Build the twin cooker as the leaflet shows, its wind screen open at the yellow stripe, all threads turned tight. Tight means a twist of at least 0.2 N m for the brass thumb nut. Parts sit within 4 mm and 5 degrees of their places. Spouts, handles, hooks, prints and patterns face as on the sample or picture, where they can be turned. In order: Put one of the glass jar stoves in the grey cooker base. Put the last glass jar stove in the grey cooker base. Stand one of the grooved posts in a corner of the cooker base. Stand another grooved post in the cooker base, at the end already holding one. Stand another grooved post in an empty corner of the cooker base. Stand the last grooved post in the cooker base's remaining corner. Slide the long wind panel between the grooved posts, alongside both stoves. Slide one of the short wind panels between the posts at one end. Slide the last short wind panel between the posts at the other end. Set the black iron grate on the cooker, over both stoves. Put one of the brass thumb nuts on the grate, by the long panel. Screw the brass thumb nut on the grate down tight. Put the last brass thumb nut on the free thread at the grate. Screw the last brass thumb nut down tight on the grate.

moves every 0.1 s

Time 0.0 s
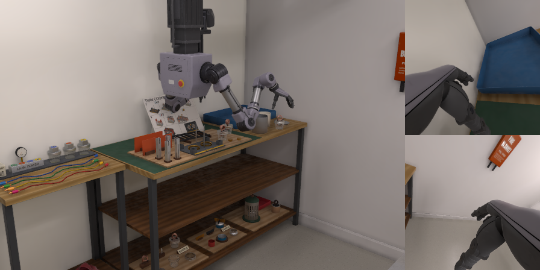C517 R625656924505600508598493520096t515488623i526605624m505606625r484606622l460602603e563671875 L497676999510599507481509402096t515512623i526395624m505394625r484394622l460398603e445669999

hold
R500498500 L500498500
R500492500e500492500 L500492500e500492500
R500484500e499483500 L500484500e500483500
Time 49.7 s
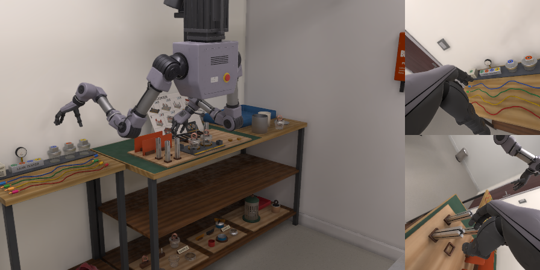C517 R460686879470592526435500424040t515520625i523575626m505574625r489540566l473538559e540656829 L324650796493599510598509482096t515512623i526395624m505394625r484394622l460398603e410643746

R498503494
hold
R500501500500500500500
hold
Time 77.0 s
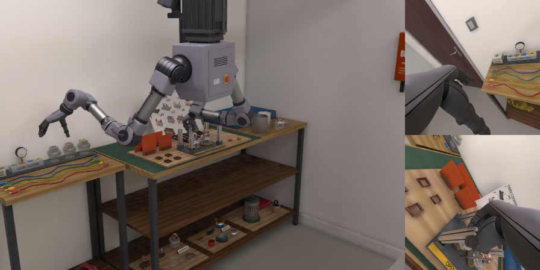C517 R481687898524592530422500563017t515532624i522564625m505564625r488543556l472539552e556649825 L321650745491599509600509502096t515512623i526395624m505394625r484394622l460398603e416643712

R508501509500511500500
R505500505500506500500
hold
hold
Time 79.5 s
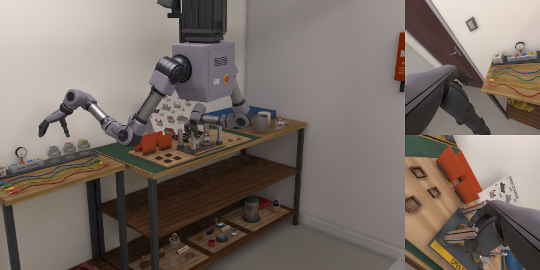C517 R483696900524592530425498566030t514525624i523571625m505570625r488542557l473539553e555649823 L321650745491599509600509502096t515512623i526395624m505394625r484394622l460398603e416643712

Rt501496500i500502500m500503500r500499505l500499505
Rr500499505l500499505
R500496500i500499500r500499505
R500490500r500499504l500500502
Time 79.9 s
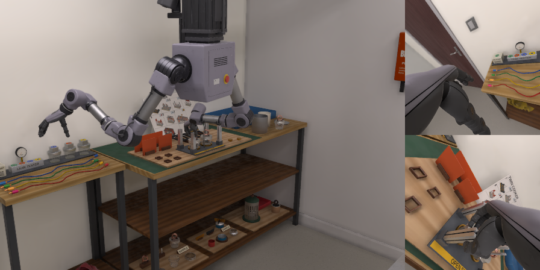C517 R482695900524592530425498566034t515523624i523571625m505572625r489541564l473538558e555649823 L321650745491599509600509502096t515512623i526395624m505394625r484394622l460398603e416643712

R500482500
R500477500
R500479500
R500486500
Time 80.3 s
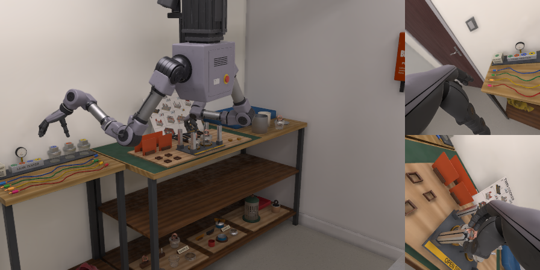C517 R483687900524592530425498566033t515523624i523571625m505572625r489540566l473538559e557648826 L321650745491599509600509502096t515512623i526395624m505394625r484394622l460398603e416643712

R500493500
hold
hold
hold
R496498501500499500500t500502500i500497500m500496500
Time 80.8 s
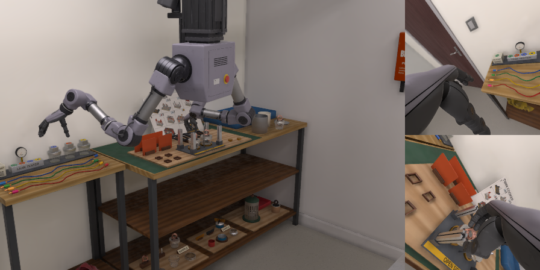C517 R483686900524592530425498566033t515523624i523571625m505571625r489540566l473538559e557647827 L321650745491599509600509502096t515512623i526395624m505394625r484394622l460398603e416643712

R491496503t500501500i500499500m500499500
R482494506t500508499i500496499m500496499r500500499l500500499
R474492508501500500500t500501500i500499500m500498500r500500501l500500501
R463493510501500501500t500502500i500498500m500498500l500500501
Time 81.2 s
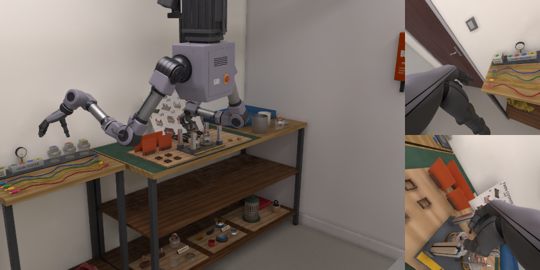C517 R474683903524592531425498566025t515527624i522568625m505568625r489540566l473538559e549651827 L321650745491599509600509502096t515512623i526395624m505394625r484394622l460398603e416643712

R455496513501499501500t501508498i500495499m500495498r500500498l500500499
R451498514502499501500t500499500i500501500m500499500r500499500l500499500
R449500514t499497501i500502501m500502501r500500501
R449502514501499501500l500500501
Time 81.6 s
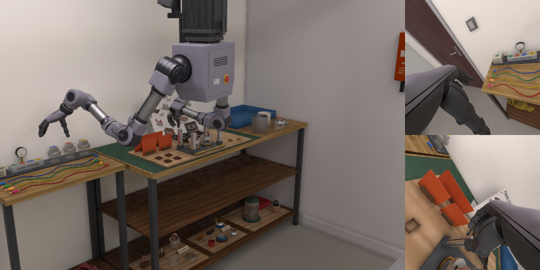C517 R453683909523592532424496565025t515527624i522568625m505567625r489540566l473537559e524655827 L321650745491599509600509502096t515512623i526395624m505394625r484394622l460398603e416643712

R450504515501499501500
R452507515502499501500
R451511514502499501500
R453513513502499501500
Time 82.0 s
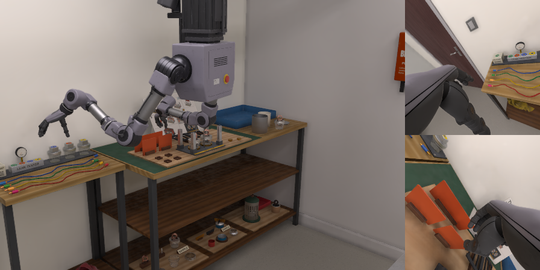C517 R432686916522592534423494564027t515526624i522568626m505568625r489540567l473537560e503652831 L321650745491599509600509502096t515512623i526395624m505394625r484394622l460398603e416643712

R452515514
R454516514501499501500
R455515514501499502500
R462513511
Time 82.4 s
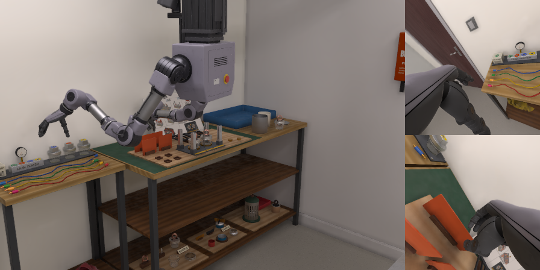C517 R413692922520591536423493563027t515526624i522568626m505568625r489540567l473537560e485643836 L321650745491599509600509502096t515512623i526395624m505394625r484394622l460398603e416643712

R469511509501500501500
R480508507501500501500
R488505505
R495503502
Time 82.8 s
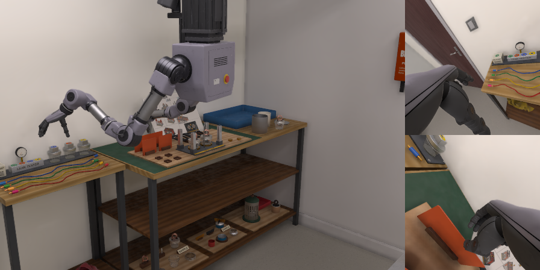C517 R405695924520591536423492563027t515526624i522568626m505568625r489540567l473537560e475635841 L321650745491599509600509502096t515512623i526395624m505394625r484394622l460398603e416643712

hold
hold
hold
R500505500
R500510500
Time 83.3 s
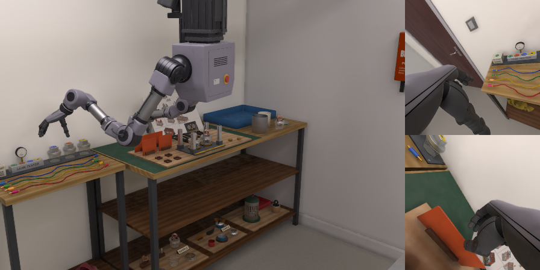C517 R405696924519591536423491563027t515526624i522568626m505568625r489540567l473537560e474635841 L321650745491599509600509502096t515512623i526395624m505394625r484394622l460398603e416643712

R501515500
R500517501
R500517501
R500513500
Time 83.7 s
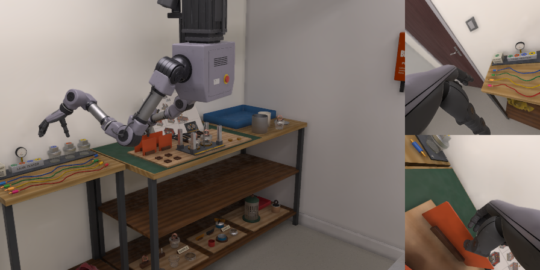C517 R405703924520591536423492563027t515526624i522568626m505568625r489540567l473537560e472632844 L321650745491599509600509502096t515512623i526395624m505394625r484394622l460398603e416643712

hold
hold
R500500500
hold
Rt500502500i500497500m500498500
